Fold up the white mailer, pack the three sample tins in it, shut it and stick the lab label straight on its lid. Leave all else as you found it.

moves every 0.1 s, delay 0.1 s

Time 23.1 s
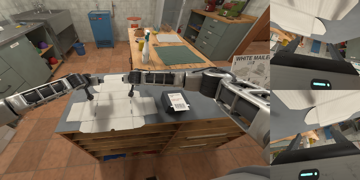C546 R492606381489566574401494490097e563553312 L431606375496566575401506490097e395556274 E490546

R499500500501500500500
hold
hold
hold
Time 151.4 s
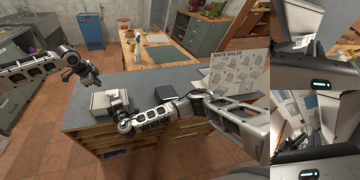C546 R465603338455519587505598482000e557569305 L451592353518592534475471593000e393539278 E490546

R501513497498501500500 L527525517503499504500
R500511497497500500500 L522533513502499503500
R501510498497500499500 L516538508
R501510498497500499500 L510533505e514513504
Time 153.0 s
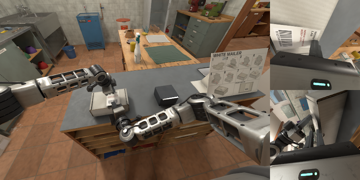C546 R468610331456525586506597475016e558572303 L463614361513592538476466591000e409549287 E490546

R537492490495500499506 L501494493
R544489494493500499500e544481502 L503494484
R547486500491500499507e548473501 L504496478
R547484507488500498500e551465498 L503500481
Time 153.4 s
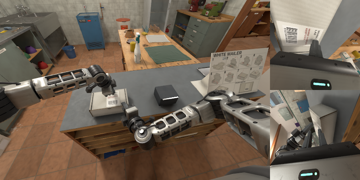C546 R485606327456533584507594467029e572568302 L464612355513592537476466591000e407548286 E490546

R546483513485500497507 L502503489
R543481517483500496500 L501508495
R541481518482500496505 L500511498
R534483516484500497500 L500507500
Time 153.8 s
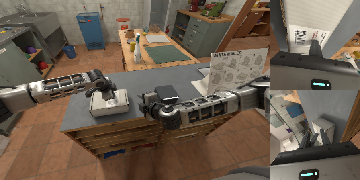C546 R505598333459554573512583446041e594551299 L465614351513592538476466591000e404549284 E490546

R525487513487500498500 L500504499
R513493508492500499500 L500499497
R504498503 L501494493
L503494484
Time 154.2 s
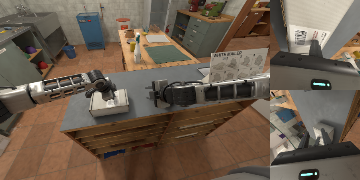C546 R514593337460566564514573433040e605538294 L465613349513592537476466591000e404549283 E490546

L504496478
L503501481
L502504489
L501508495
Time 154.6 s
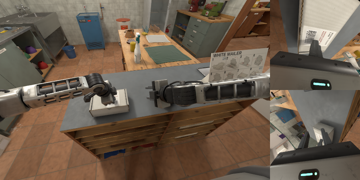C546 R514593338460566564514573433040e605538294 L466613342513592538476466591000e401550282 E490546

L500510498
L500507500
hold
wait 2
R500500501 L500505500
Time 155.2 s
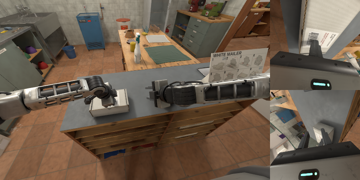C546 R514593338460566564514573433040e605538294 L466615342513592538476466591000e401551281 E490546

L500498500499500500511e500495502
L500485499
L498474497500500500511
L494469496
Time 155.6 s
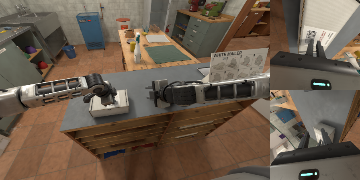C546 R514593338460566564514573433040e605538294 L466610341513592537475467591021e400549281 E490546

L483472492501499499510
L467473488501497498500
L452474484502495497509
L442475481503494497500e458484454
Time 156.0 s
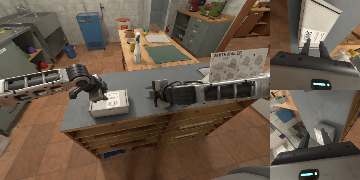C546 R514593338460566564514573433040e605538294 L455598337513591539472465589040e392543276 E490546

L438478479503493497507e460484446
L438480479503493497500e466485442
L442484481502494497503e474487444
L450488484502495497500e483489452
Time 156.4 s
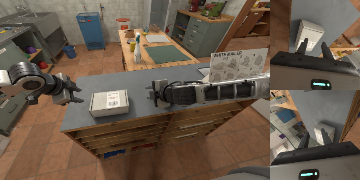C546 R514593338460566564514573433040e605538294 L429588328513588545461463584050e374536253 E490546

L466493489
L485497496500499500500
L497500500500499500500
hold
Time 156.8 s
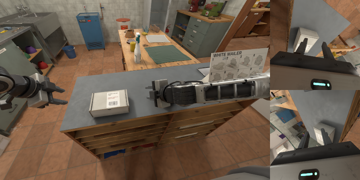C546 R514593338460566564514573433040e605538294 L417585324514587547457462582050e369533238 E490546

hold
hold
hold
hold
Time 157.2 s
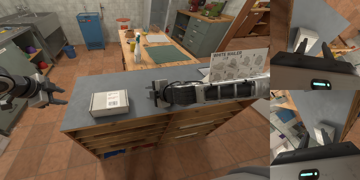C546 R514593338460566564514573433040e605538294 L417585324513587547457462582050e369533238 E490546

hold
hold
hold
hold
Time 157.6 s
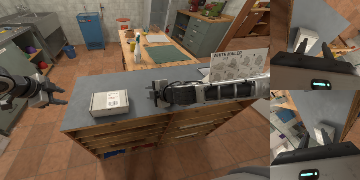C546 R514593338460566564514573433040e605538294 L417585324513587547457462582050e369533238 E490546

done
